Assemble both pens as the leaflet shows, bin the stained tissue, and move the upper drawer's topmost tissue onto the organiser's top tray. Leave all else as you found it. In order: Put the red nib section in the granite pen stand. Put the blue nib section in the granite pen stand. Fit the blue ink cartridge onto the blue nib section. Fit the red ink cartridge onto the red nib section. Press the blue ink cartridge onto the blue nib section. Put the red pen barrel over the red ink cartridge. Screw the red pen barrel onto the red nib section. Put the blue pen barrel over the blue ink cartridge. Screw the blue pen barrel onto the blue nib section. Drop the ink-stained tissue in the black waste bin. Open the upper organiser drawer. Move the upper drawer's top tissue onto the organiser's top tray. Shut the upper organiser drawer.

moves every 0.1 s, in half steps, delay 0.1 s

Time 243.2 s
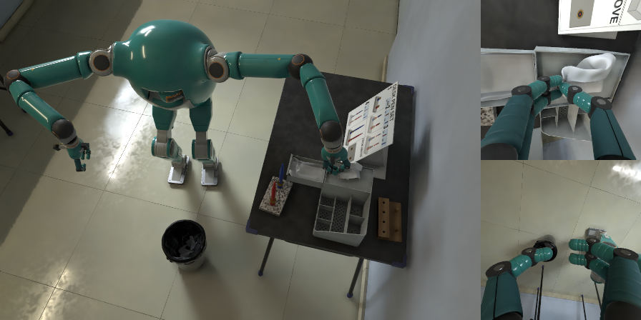C559 R333852469500600500495500600021t500480629i512519630m488518630e280788521 L583828442524597494593475475000t500506644i512494646m488496645e549772518

hold
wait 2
Lt500499499i500501499m500499500
Lt500507501i500493501m500492501
Lt500512502i500488501m500487502
Lt500512502m500488501
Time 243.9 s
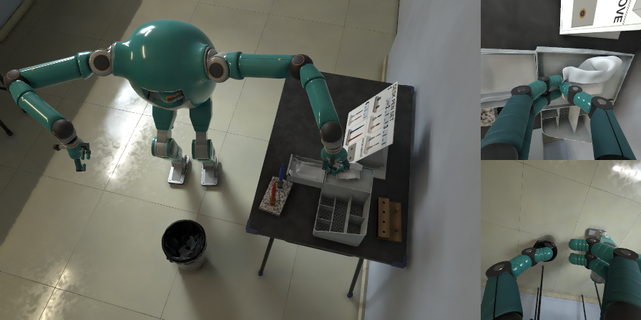C559 R333852469500600500495500600021t500480629i512519630m488518630e280788521 L583828442524597494594475475000t500509644i512492646m488492646e549772518

hold
hold
hold
hold
hold
L495488502t500508500i500492500m500492500
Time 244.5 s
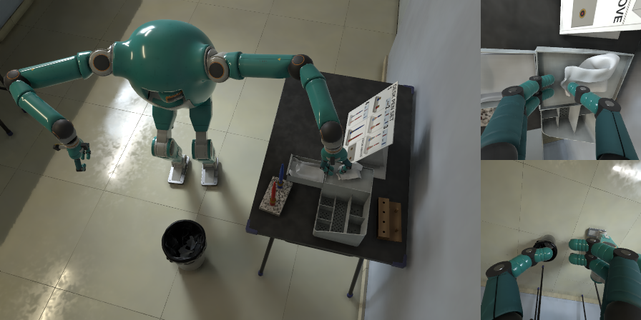C559 R333852469500600500495500600021t500480629i512519630m488518630e280788521 L583828442524597494594475475020t500519646i512482647m488482646e549772518

L492474502t500515500i500485500m500485500
L489466503i500486500
L489466503
L489468503
L489472503
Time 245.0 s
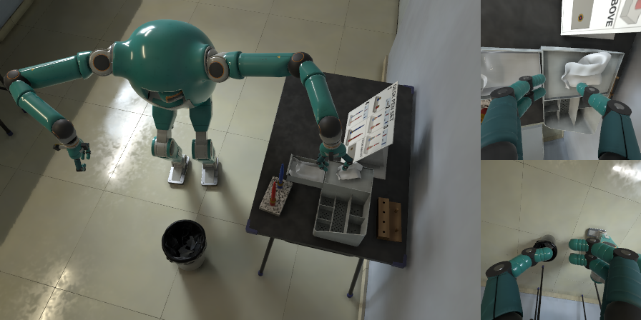C559 R333852469500600500495500600021t500480629i512519630m488518630e280788521 L580821443524597494594475475049t500534646i512468647m488468646e549770519

L495484502
hold
hold
hold
hold
L520498502498500495500t500491500i500509500m500508500
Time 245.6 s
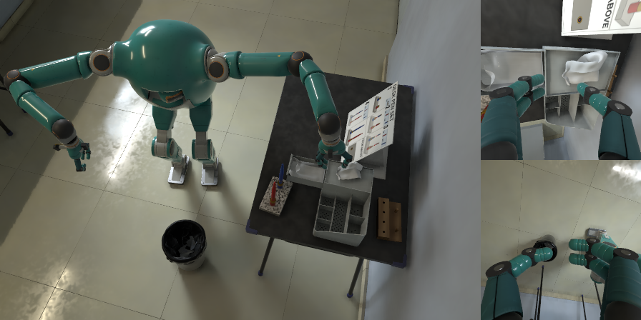C559 R333852469500600500495500600021t500480629i512519630m488518630e280788521 L579818443524597494594475475050t500534646i512467647m488467646e549769519

L542496503496500486500t500488500i500512500m500512500
L556494506495500481500t500487500i500512500m500512500
L559494506495500481500t500489500i500512500m500512500
L561494507495500481500t500496499i500503499m500502500
L557498505495500481500t500489496i500509497m500508498
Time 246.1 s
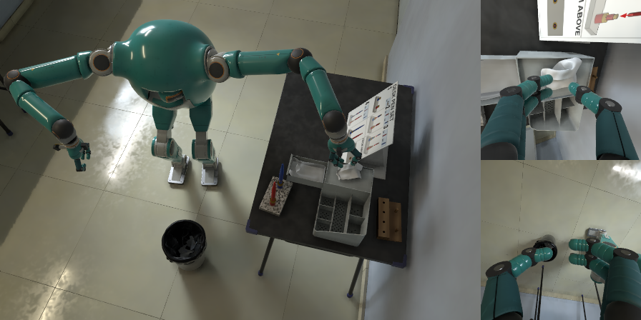C559 R333852469500600500495500600021t500480629i512519630m488518630e280788521 L592816444537592490589462476021t500519646i512481647m488481647e548767521

L543508501496500486500t500498499i500502499m500501499
L529520498497500494500t500491497i500507498m500507498
L516526493499500497500t500502502i500500501m500501501
L509526492t500498500i500502500m500502500
L503524490t500491497i500507498m500507498
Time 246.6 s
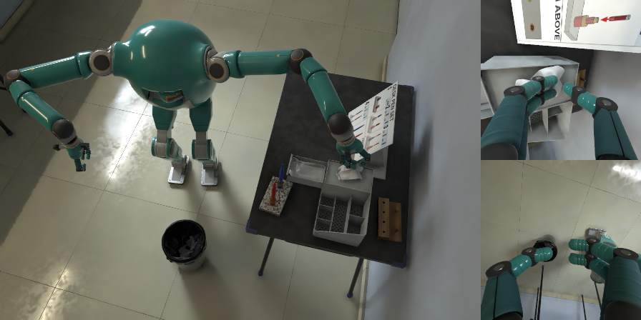C559 R333852469500600500495500600021t500480629i512519630m488518630e280788521 L601820444544589488586454477010t500513644i512487645m488486646e549768521

L500522491t500503501i500499501m500499501
L500522491
L500520491i500495502m500496502
L501512494
L499504497
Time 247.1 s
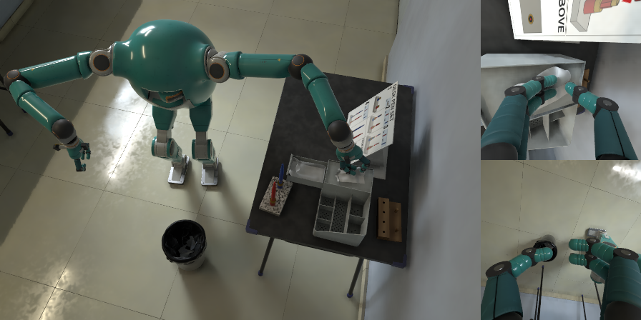C559 R333852469500600500495500600021t500480629i512519630m488518630e280788521 L602826441545589488586454477013t500516645i512486646m488486646e549772518

hold
hold
L494478499t500505500i500495500m500495500
L484458500t500508500i500492500m500492500
L463454504502500508500
L447462509505500516500m500495500
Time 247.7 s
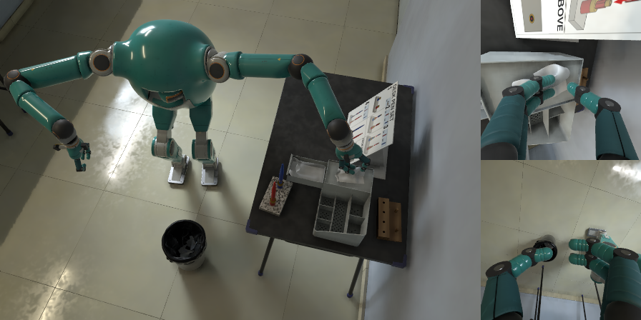C559 R333852468500600500495500600021t500480629i512519630m488518630e280788521 L600822441544589488586454477021t500520645i512482646m488482647e549771518

L445472508505500516500
L452482507504500514500i500499500
L472492505502500508500
hold
L500500500
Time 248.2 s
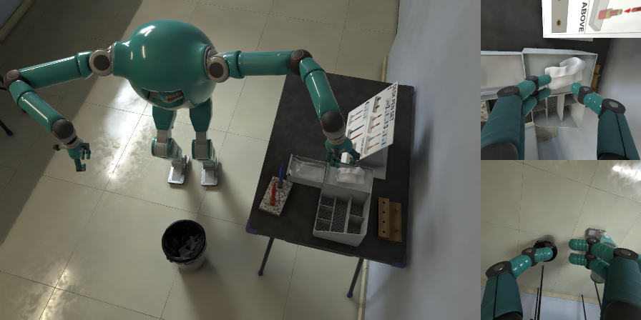C559 R333852469500600500495500600021t500480629i512519630m488518630e280788521 L587815443534594491591465476030t500524645i512477646m488477647e548768520

hold
L497500501t500505500i500495500m500496500
L478500506t500510500i500490500m500490500
L454502513
L429504520e496468532
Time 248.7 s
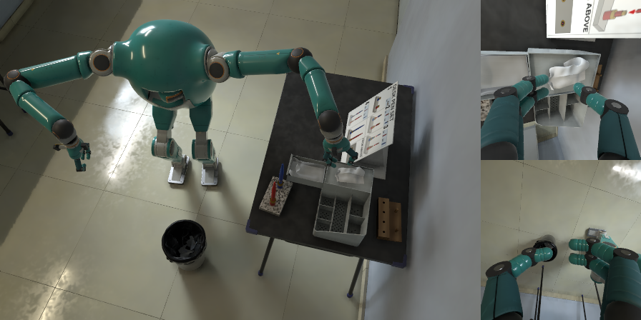C559 R333852468500600500495500600021t500480629i512519630m488518630e280788521 L584815444534594491591465476042t500530645i512471646m488471647e548767521

L412504526i500497500e494466535
L404504528
L404504528
L402504527501500503500
L402504527
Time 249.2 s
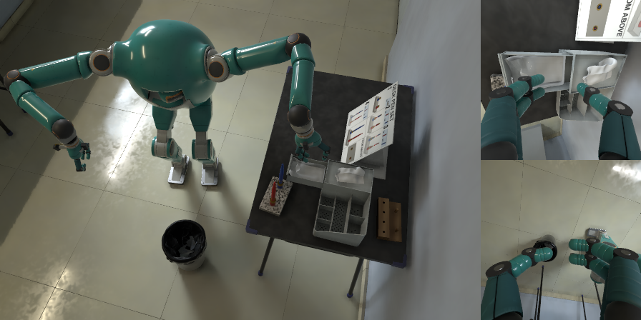C559 R333852469500600500495500600021t500480629i512519630m488518630e280788521 L559817450534594491590465476050t500534645i512467646m488467647e546758529

L404504528
L405506526
L408514524
L415528523501500498500
L440550517499500490500
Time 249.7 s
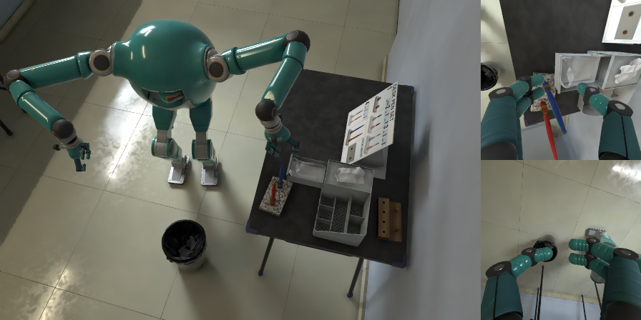C559 R333852469500600500495500600021t500480629i512519630m488518630e280788521 L533819457534594491590465476050t500534645i512467646m488467647e545755530

L468570507494500483500
L487582502493500480500
L497580501495500481500
L510558499496500486500
L516534495498500492500
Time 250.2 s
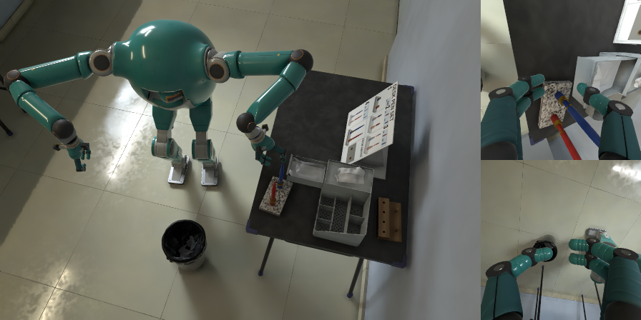C559 R333852468500600500495500600021t500480629i512519630m488518630e280788521 L527839459548587487584450478050t500534645i512467646m488467647e548768520

L511514497
hold
L502500501
hold
L503500499
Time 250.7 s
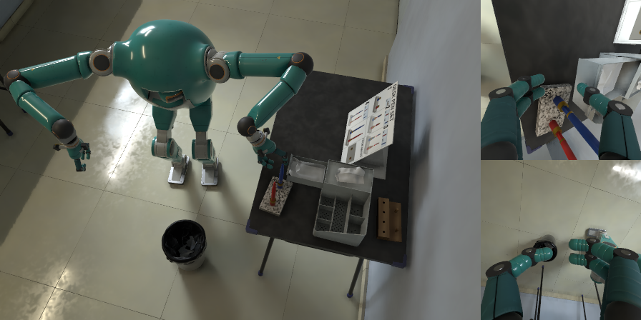C559 R333852469500600500495500600021t500480629i512519630m488518630e280788521 L530841459551585486582448478050t500534645i512467646m488467647e549770519

L517500494
L536500488
L549500486
L554500487
L555500485
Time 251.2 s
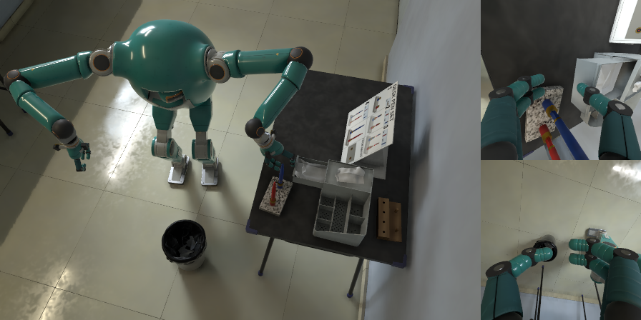C559 R333852469500600500495500600021t500480629i512519630m488518630e280788521 L538841456550585487582448478050t500534645i512467646m488467647e548766521

L555500485
L547500485
L538500489e501498507
L521500496
L505500498
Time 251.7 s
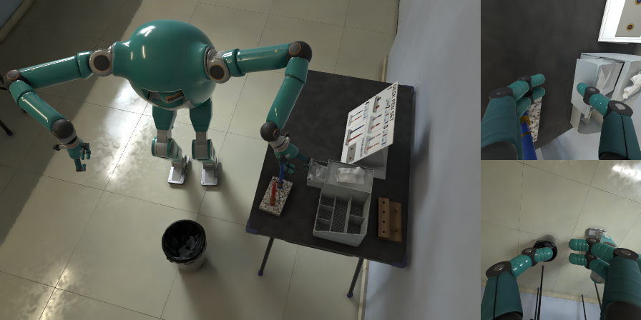C559 R333852469500600500495500600021t500480629i512519630m488518630e280788521 L551841453550585487582448478050t500534645i512467646m488467647e547762524

hold
hold
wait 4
L521502496
L541502489
L550500485
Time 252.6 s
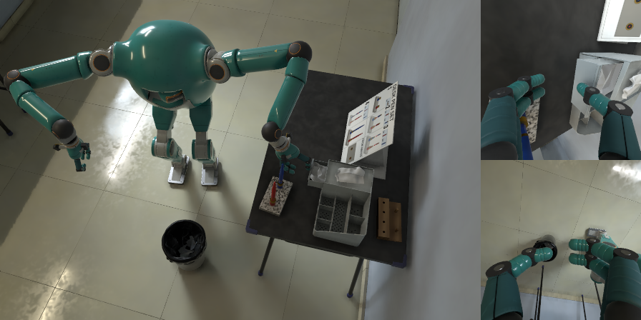C559 R333852469500600500495500600021t500480629i512519630m488518630e280788521 L552842452551585486582448478050t500534645i512467646m488467647e547762524

L546500487
L534500492
L524500495
L518500496
L515500494
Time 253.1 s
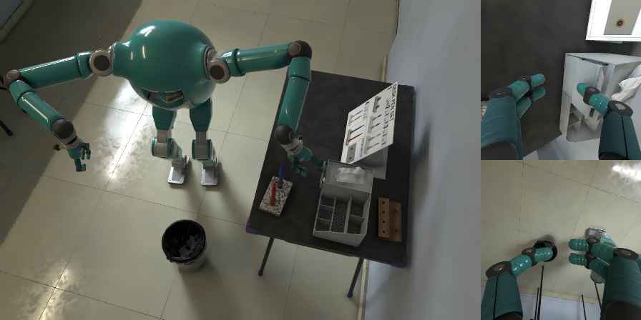C559 R333852469500600500495500600021t500480629i512519630m488518630e280788521 L563842450550585487582448478050t500534645i512467646m488467647e547762524

L509500496
L503500499
hold
hold
L484496505
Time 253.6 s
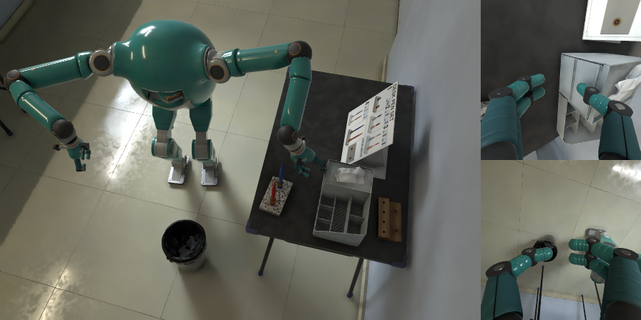C559 R333852469500600500495500600021t500480629i512519630m488518630e280788521 L565842449551585486582448478050t500534645i512467646m488467647e547762524

L467486509501500503500
L466462508506500515500
L473444508509500526500
L481444505506500526500
L487458502504500521500
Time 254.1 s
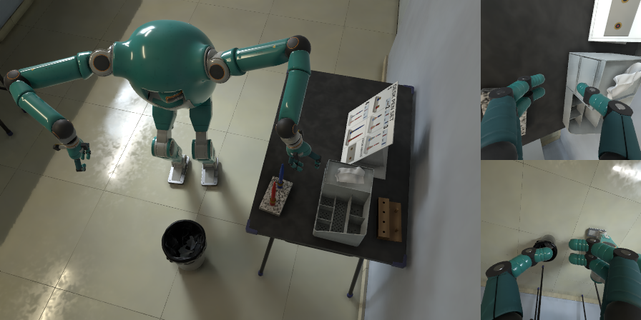C559 R333852469500600500495500600021t500480629i512519630m488518630e280788521 L557832451538592490589461476050t500534645i512467646m488467647e545757528

L493478501503500511500
hold
hold
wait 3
L503500499
hold
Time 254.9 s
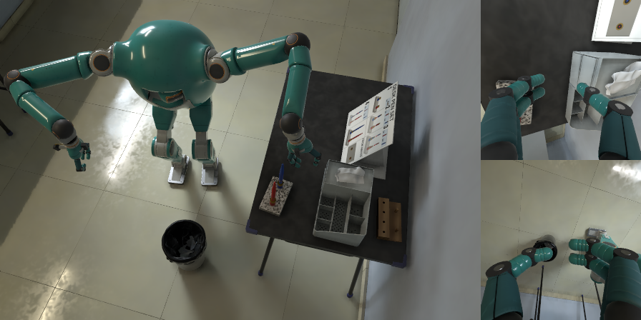C559 R333852469500600500495500600021t500480629i512519630m488518630e280788521 L556829451533594491591466476050t500534645i512467646m488467647e545756528

L502500501
hold
hold
L495482513t500505500i500496500m500496500
L487460527t500510500i500490500m500490500
L483442539e484462541
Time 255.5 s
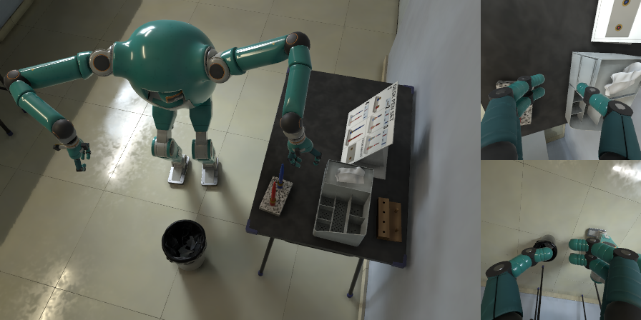C559 R333852468500600500495500600021t500480629i512519630m488518630e280788521 L556828452533594491591466476051t500534645i512467646m488467647e544755530

L481434546
L480430548t500503500
L478430547e484476553
L483442539e497498542
L489460528e505508528
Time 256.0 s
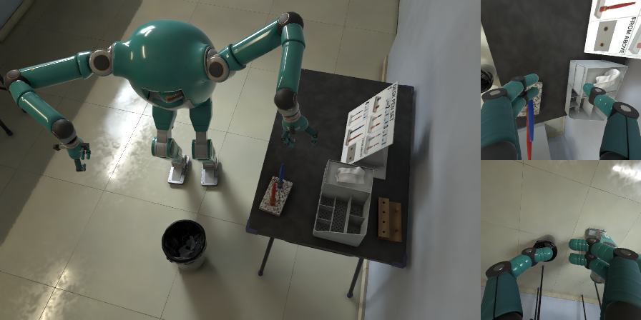C559 R333852469500600500495500600021t500480629i512519630m488518630e280788521 L550808466533594490591465476070t500544645i512458646m488457647e539745545

L495480513e505508512
hold
hold
hold
hold
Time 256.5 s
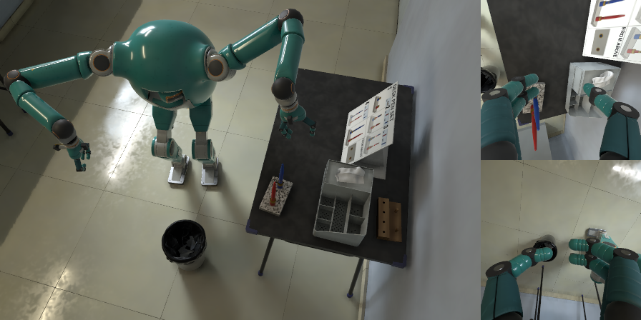C559 R333852468500600500495500600021t500480629i512519630m488518630e280788521 L549804468533594491591466476070t500544645i512458646m488457647e540746547

hold
hold
hold
hold
hold
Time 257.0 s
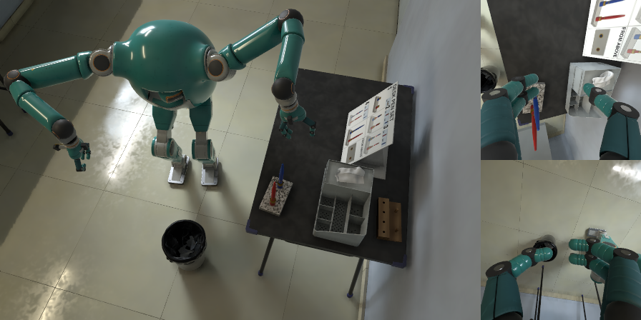C559 R333852469500600500495500600021t500480629i512519630m488518630e280788521 L549804468533594491591466476070t500544645i512458646m488457647e540746547

hold
hold
hold
hold
hold
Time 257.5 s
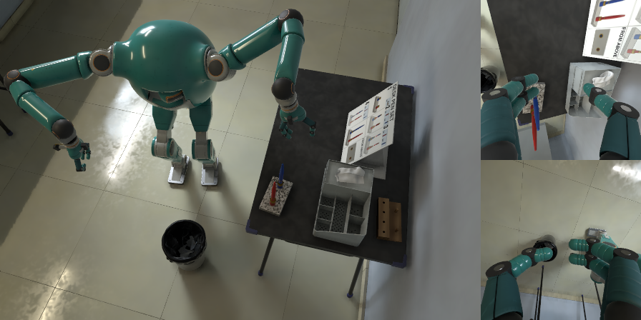C559 R333852469500600500495500600021t500480629i512519630m488518630e280788521 L549804468533594491591466476070t500544645i512458646m488457647e540746547

done
